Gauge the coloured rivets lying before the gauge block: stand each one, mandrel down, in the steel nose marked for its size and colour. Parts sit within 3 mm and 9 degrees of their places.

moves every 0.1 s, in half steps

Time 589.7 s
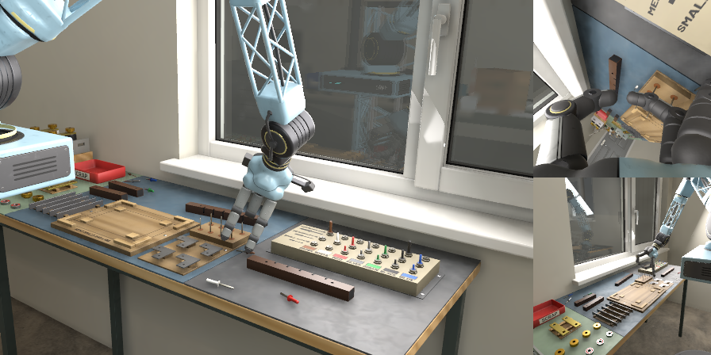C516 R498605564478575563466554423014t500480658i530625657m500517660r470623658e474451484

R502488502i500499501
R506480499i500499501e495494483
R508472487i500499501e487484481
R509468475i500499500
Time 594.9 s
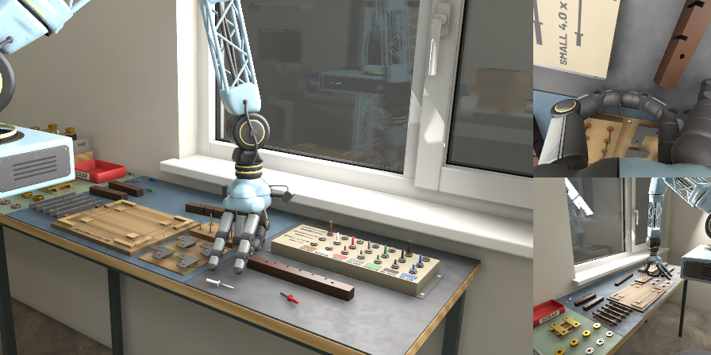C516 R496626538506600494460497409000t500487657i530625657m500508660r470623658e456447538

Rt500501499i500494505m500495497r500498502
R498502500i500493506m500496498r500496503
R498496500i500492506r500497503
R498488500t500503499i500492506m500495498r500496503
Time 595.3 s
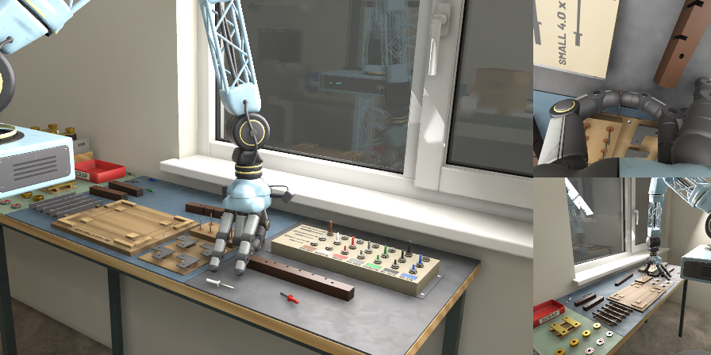C516 R496626538505600494460497409000t500486657i530618663m500507659r470618663e456447538

R498478500i500492506r500496503
R500472500t500504498i500492505m500494497r500495503
R500480500i500492505r500493505
R500492500t500505498i500492505r500492505
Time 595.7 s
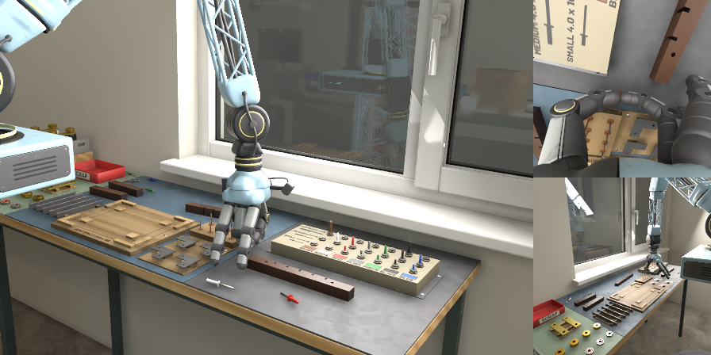C516 R496621538506600494460497409000t500487657i530608669m500507659r470611668e453444537

Ri500492505r500492505
Ri500492504
Ri500494503m500493496r500494503
Ri500495502
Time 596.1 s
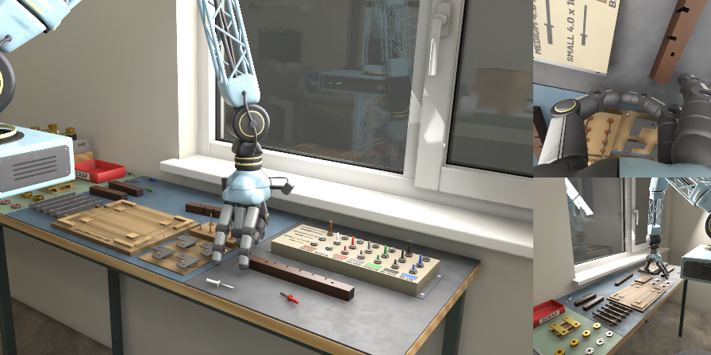C516 R496622538505600494460497409000t500487658i530598675m500507660r470603673e453444537

Ri500496502r500495502
Rr500495502
R500502500
Rr500496502
hold
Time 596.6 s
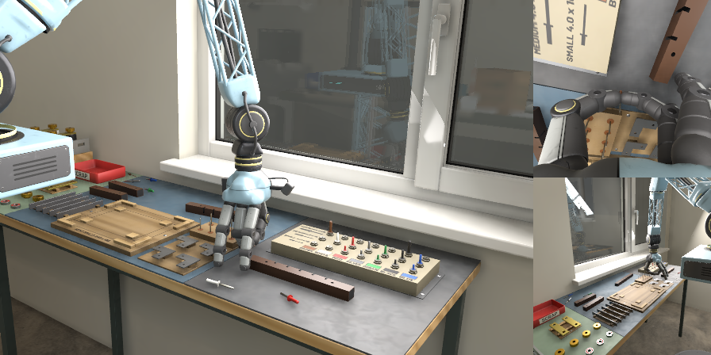C516 R496622538505600494460497409000t500487658i530595676m500507660r470596676e453444537

hold
R494492479501500496500
R493482458502500490500
R509468441504498476500
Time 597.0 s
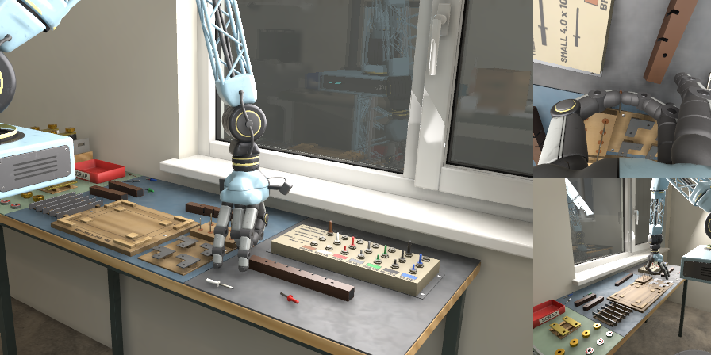C516 R495620534508599494460498409000t500487658i530595676m500507660r470594677e453442535

R533458441505492462500
R557456455499484451500
R572458474491478446500
R584464499486474443500
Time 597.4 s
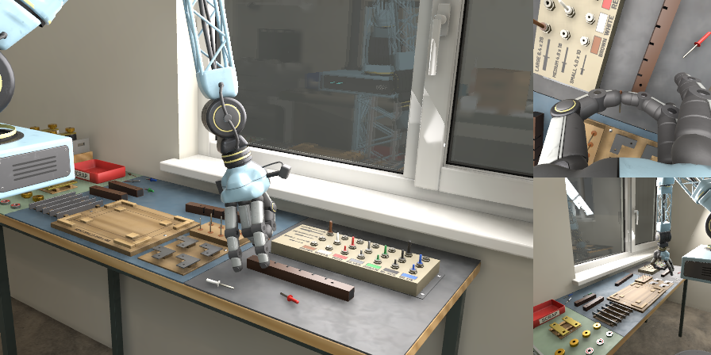C516 R506612525538592497470509405000t500487658i530595676m500507660r470594677e448437533

R588468510480472444500e479540594
R588472522476472443500e489554594
R584476529471474444500e494572603
R580484539471476446500e488592622
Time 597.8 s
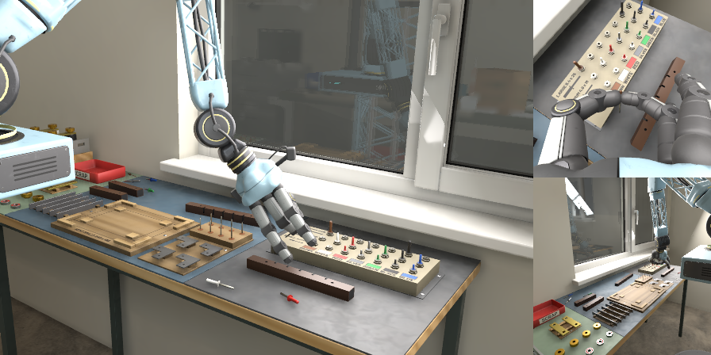C516 R523605528570572495491502400000t500487658i530595676m500507660r470594677e446446550

R577490548471478446500e493606619
R567500557473482448500e495616609
R558506561476484453500e492618600
R542510558482488462500e487604585
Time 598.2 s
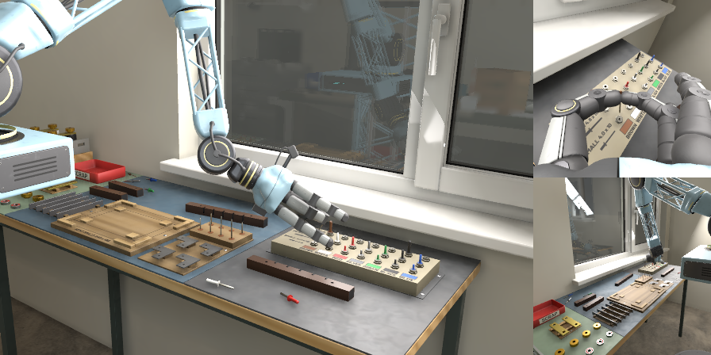C516 R538604538590544495503484401000t500487658i530595676m500507660r470594677e444466570

R526510547488490474500e487582563
R513508529495496485500
R504504513499498492500
hold
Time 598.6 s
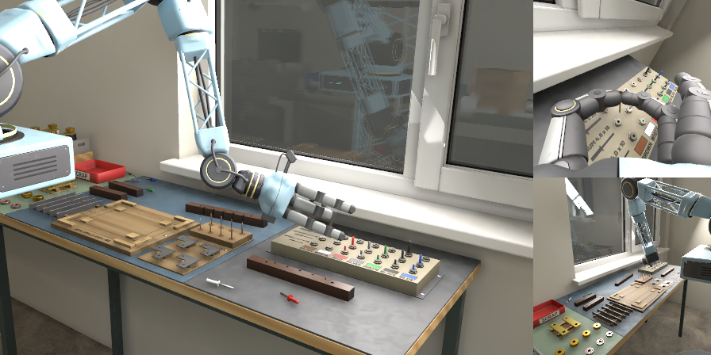C516 R541605545595532497504479402000t500487658i530595676m500507660r470594677e442477579

hold
hold
R488508498500500502500
R480514496499500504500
